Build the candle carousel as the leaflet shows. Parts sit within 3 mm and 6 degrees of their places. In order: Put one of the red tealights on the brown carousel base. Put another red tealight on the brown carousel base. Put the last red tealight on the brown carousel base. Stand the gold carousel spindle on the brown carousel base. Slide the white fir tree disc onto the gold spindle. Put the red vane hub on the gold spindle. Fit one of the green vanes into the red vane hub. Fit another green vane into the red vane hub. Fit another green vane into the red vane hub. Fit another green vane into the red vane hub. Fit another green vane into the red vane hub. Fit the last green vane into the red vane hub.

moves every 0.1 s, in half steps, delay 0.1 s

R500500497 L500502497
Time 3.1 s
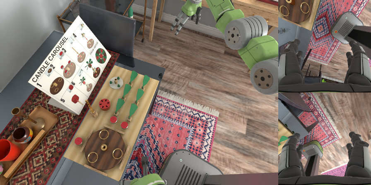C563 R566665435497600501581502558126t518426647i518574647m482574647r482426647e592605360 L510664244499600503600501501126t518574647i518426647m482426647r482574647e569630200

hold
R504504499501502499500
R509510503506508497500
R511514506507512496500
R514518508508516494500
R519526513513522493500
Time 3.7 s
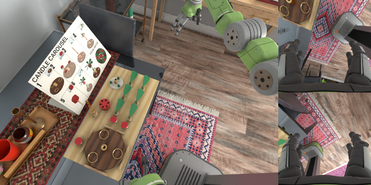C563 R569668437501600506586496551126t518426647i518574647m482574647r482426647e592608360 L510664244499600503600501501126t518574647i518426647m482426647r482574647e569630200

R524532515517526491500
R527532518521530493500
R529532519524534493500
R531534519527538493500
R533534521532540495500e503540475
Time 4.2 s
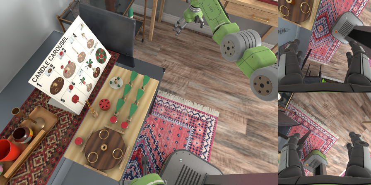C563 R576676443512597523596483521126t518426647i518574647m482574647r482426647e593618355 L510664244499600503600501501126t518574647i518426647m482426647r482574647e569630200

R534532522537540497500
R533528521540542500500
R533528518542542505500
R530520515547540509500
R527514512551538511500
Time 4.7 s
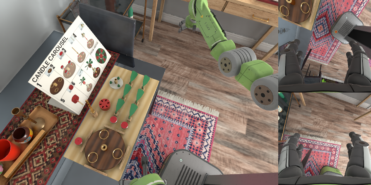C563 R585684450524583549596486476126t518426647i518574647m482574647r482426647e595632346 L510664244499600503600501501126t518574647i518426647m482426647r482574647e569630200

R521506510555534515500
R513496504560526519500
R501482499564518520500
R482466493567504520500
R456450482569488518500
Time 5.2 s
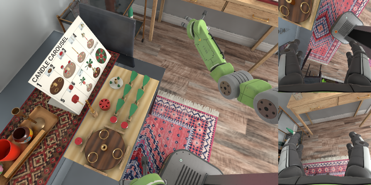C563 R587679452525551582588522459126t518426647i518574647m482574647r482426647e599647329 L510664244499600503600501501126t518574647i518426647m482426647r482574647e569630200

R425436465568470513500
R393430443562454505500
R370434421554442497500
R357446400545434491500
R356464379537430488500
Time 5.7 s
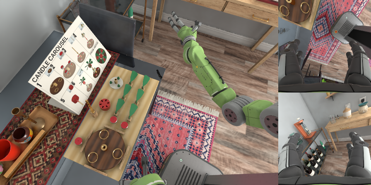C563 R556661436482503598593534516126t518426647i518574647m482574647r482426647e605658307 L510664244499600503600501501126t518574647i518426647m482426647r482574647e569630201

R361484362528428483500
R372504350520430480500
R391520343512432479500e533498443
R411538343508436474500e535504447
R432554347503442472500e535504453
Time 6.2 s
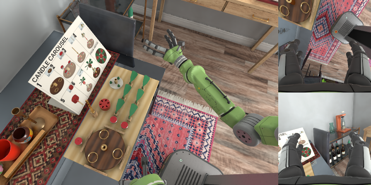C563 R523663395428499570569513571126t518426647i518574647m482574647r482426647e614659290 L510664243499600503600501501126t518574647i518426647m482426647r482574647e569630201

R452554358500448472500e532500459
R469558369497454472500e532498464
R485558384495460473500e528496469
R496552401495468473500e525494474
R502546418495474476500e520496480
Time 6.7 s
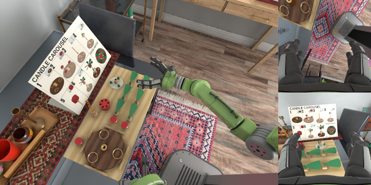C563 R514678361410522538539502592126t518426647i518574647m482574647r482426647e622659280 L510664244500600503600500501126t518574647i518426647m482426647r482574647e569630201

R506540436497478480500
R508532452497484486500
R507520467498490490500
R504514482499494493500
hold
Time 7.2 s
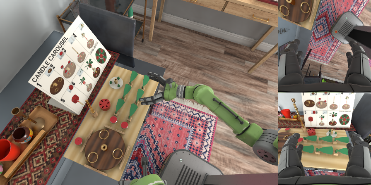C563 R516685349409534526527500596126t518426647i518574647m482574647r482426647e626658277 L510664243499600503600501501126t518574647i518426647m482426647r482574647e569630201

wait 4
R503502500
hold
hold
R501502499
B501496505
B505487517
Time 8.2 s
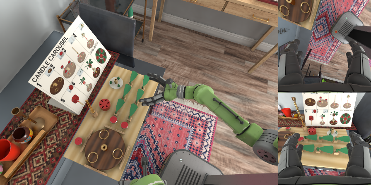C563 R516685348409534525527500596126t518426647i518574647m482574647r482426647e626658278 L510664243499600503600500502126t518574647i518426647m482426647r482574647e569630201

B509475532
B514463547
B518454558
B521449566
B521447569
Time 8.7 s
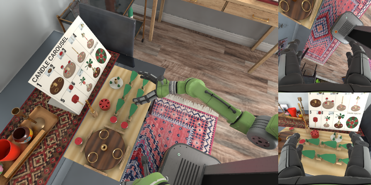C563 R502685351407534510511500599126t518426647i518574647m482574647r482426647e620658302 L513664247499600503598501517126t518574647i518426647m482426647r482574647e579630216

B521448567
B519453562
B516461552
B511471539
B507482524
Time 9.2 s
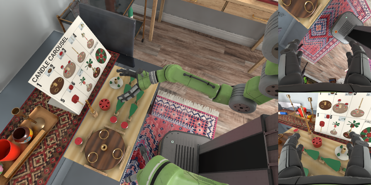C563 R481686353407534489488500599126t518426647i518574647m482574647r482426647e609658329 L515664253499600502592501539126t518574647i518426647m482426647r482574647e587630236

hold
hold
hold
hold
hold
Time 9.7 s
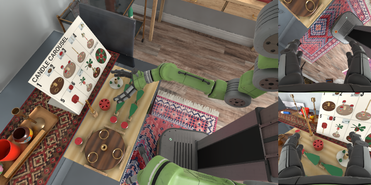C563 R479685351407534486485500599126t518426647i518574647m482574647r482426647e608658331 L516664252498600503591500542126t518574647i518426647m482426647r482574647e587630237

hold
R505502480501496496500t500504500i500496500m500496500r500504500 L476504496500494500500
R511500452501492490500t500509500i500491500m500491500r500509500 L453504482500490500500e455508509
R515500428503488486500t500512500i500489500m500489500r500511500e510492504 L442506471500486500500e444506509
R517498416504484482500t500510500i500489500m500489500r500511500e514492514 L439506465500482500500
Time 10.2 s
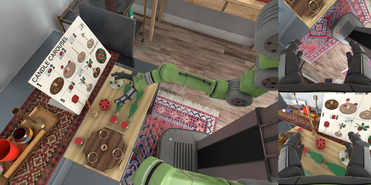C563 R480685345409539483482500598118t518433647i518567647m482567647r482433647e610657332 L509665251499600502589500546126t518574647i518426647m482426647r482574647e579632239

R519500418505482480500t500507500i500489500m500489500r500511500e507492515 L444506462499482501500
R516502429504484482500t500505500i500489500m500489500r500511500e499492516 L453504462500484503500
R512510439504486484500t500505500i500489500m500489500r500511500 L466504461500486503500
R512514445504486484500t500506500i500489500m500489500r500511500 L476504459499486501500
R511522452504488487500t500507500i500489500m500489500r500511500 L487506453499486501500
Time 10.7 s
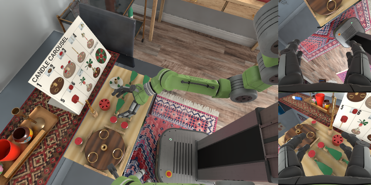C563 R484687324420554473468500595089t518445647i518550647m482550647r482450647e611655336 L496666240498600502580500559126t518574647i518426647m482426647r482574647e568632239

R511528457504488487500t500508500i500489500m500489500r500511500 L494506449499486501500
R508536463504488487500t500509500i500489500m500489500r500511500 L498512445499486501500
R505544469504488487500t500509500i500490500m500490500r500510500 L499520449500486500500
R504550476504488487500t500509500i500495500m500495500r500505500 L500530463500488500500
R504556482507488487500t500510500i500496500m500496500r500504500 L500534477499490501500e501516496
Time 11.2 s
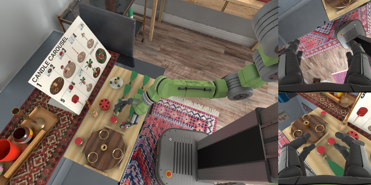C563 R486696314431565468458500591059t518458647i518534647m482534647r482466647e606656337 L494669227498600502572500570126t518574647i518426647m482426647r482574647e566635236

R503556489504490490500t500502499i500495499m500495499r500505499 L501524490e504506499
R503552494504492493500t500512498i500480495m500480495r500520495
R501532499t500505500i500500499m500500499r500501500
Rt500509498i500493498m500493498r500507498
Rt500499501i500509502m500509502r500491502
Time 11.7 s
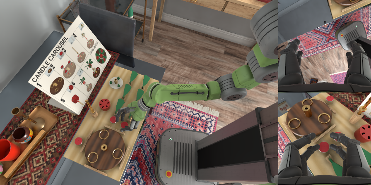C563 R486708311438571466452500588037t518471646i518524645m482524645r482476645e602658337 L493673225498600501569501572126t518574647i518426647m482426647r482574647e567637236

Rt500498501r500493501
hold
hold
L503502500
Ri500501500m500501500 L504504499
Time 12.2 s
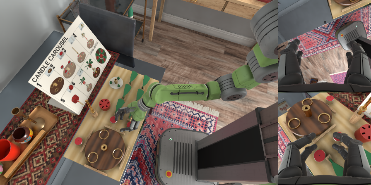C563 R486708311438571466452500588045t518470647i518530646m482530646r482470646e602658337 L493673225498600501569501572126t518574647i518426647m482426647r482574647e567637236

hold
hold
hold
R507492499500490500500
R513482498500478500500
R516484501500470500500
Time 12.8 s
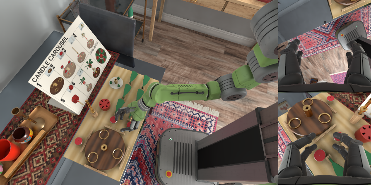C563 R487707311440571463447500585045t518470647i518531646m482531646r482469646e602658337 L494673224498600501569501572126t518574647i518426647m482426647r482574647e567637236

R518492501499466499500
R520498500499464499500
R518500498500464500500
R518504498500464500500
R518506498500464500500
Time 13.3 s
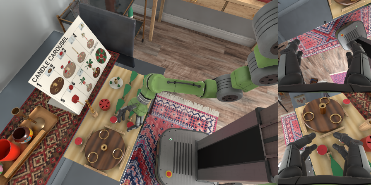C563 R492705310455571446423500564045t518470647i518531646m482531646r482469646e597658336 L494673224498600501569501572126t518574647i518426647m482426647r482574647e567637236

R514514500500466500500
R508518500500472500500
R504516501500484500500
hold
R503502500
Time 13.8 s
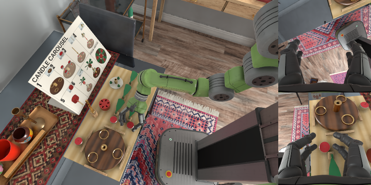C563 R495708310468570436410500544045t518470647i518531646m482531646r482469646e591658337 L494673224498600501569501572126t518574647i518426647m482426647r482574647e567637236

hold
hold
hold
R501502499
hold
R501502499
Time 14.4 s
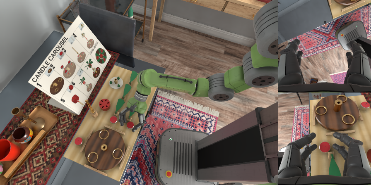C563 R495708310468570436410500545045t518470647i518531646m482531646r482469646e591658337 L494673224498600501569501572126t518574647i518426647m482426647r482574647e567637236

hold
R503502500500498500500
hold
R500508500500500500500
R500518500
R503524500
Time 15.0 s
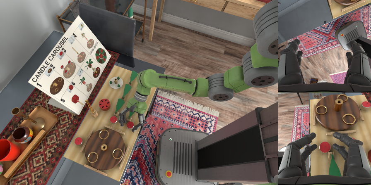C563 R495710310469571436410500544045t518470647i518531646m482531646r482469646e590658337 L494673224498600501569501572126t518574647i518426647m482426647r482574647e567637236

R503522500
R500516500
hold
hold
hold
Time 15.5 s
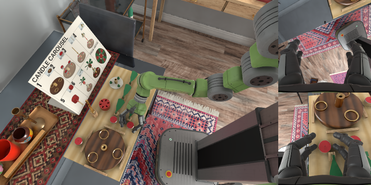C563 R495713310469571436410500544045t518470647i518531646m482531646r482469646e590659337 L494673224498600501569501572126t518574647i518426647m482426647r482574647e567637236

Rt500506500i500495500m500495500r500505500
hold
Rt500506500i500495500m500495500
Ri500495500m500495500r500504500
Rt500506498i500492498m500492498r500508498
Rt500512496i500484495m500484495r500517495
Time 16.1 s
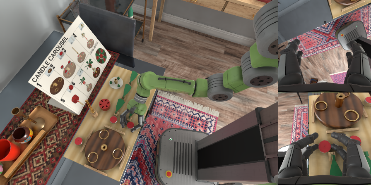C563 R495713310469571436410500544029t518478646i518523646m482525646r482475646e590659337 L494673224498600501569501572126t518574647i518426647m482426647r482574647e567637236

R503494497t500499500i500500501m500498500r500502500
R503480491500502500500i500505502r500502501
R507474476500506500500
R512474453500512500500m500497500
R515478439500516500500m500496500
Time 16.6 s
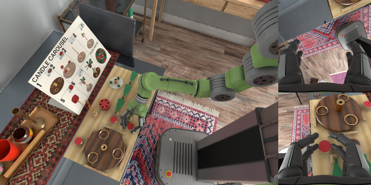C563 R496708304466571438413500548029t518477646i518522646m482525647r482475647e594658337 L494673224498600501569501572126t518574647i518426647m482426647r482574647e567637236

R513482435499518501500r500504499
R505484438499520501500m500496499
R495486442499518501500m500495499
R485486446500516500500r500505498
R474486452500516500500
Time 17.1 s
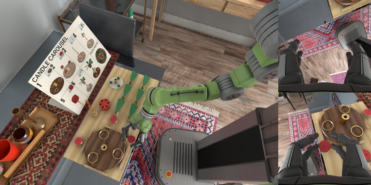C563 R496703288456571445422500563029t518477646i518523646m482525647r482475647e599657338 L494673224498600501569501572126t518574647i518426647m482426647r482574647e567637236

R463484455499518501500m500494498
R453486457499520501500r500505499
R453494462500518500500r500506499
R457502469500516500500m500494498
R469514478500514500500
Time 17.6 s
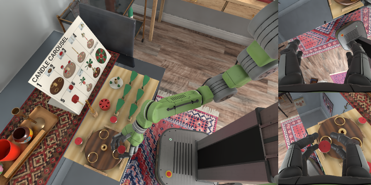C563 R483701277447571453434500575029t518477646i518523646m482524647r482475647e588657335 L494673224498600501569501572126t518574647i518426647m482426647r482574647e567637236

R483526486500510500500r500507498
R494526494m500493498
R500514500r500508498
R501504501499500501500
Rr500508498
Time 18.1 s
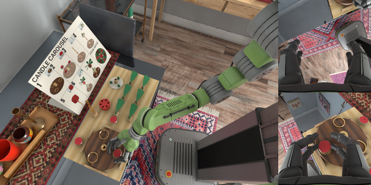C563 R481705275445571455437500578029t518477646i518523646m482524647r482475647e586657334 L494673224498600501569501572126t518574647i518426647m482426647r482574647e567637236

hold
Rm500492498r500509498
R501504501
R501510501
R501512501r500509498
R501512501m500491498
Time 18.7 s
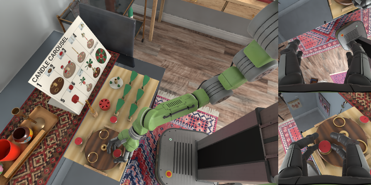C563 R481706275445571455437500578029t518477646i518523646m482524647r482476647e586658334 L494673224498600501569501572126t518574647i518426647m482426647r482574647e567637236

R501510501r500510498
hold
hold
Rt500497500i500504500m500494498r500507497
Rt500492500i500508500m500499498r500501498
Rm500500498r500500498
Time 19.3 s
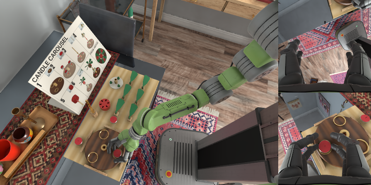C563 R481707275445571455437500578033t518475646i518525646m482525647r482476647e586658334 L494673224498600501569501572126t518574647i518426647m482426647r482574647e567637236

Ri500505500m500501499r500498499
Rm500502500r500498499
Rm500502500r500497500
R501498501m500504501r500496501
R501484501m500504501
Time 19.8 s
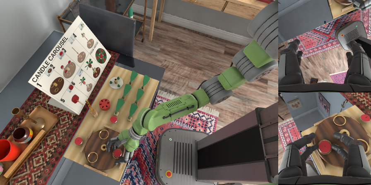C563 R481708276445571455437500578046t518469646i518531646m482527645r482473645e586658334 L494673224498600501569501572126t518574647i518426647m482426647r482574647e567637236

R501470504r500497501
R499464513
R497466523500502500500
R493472535
R492482545500504500500
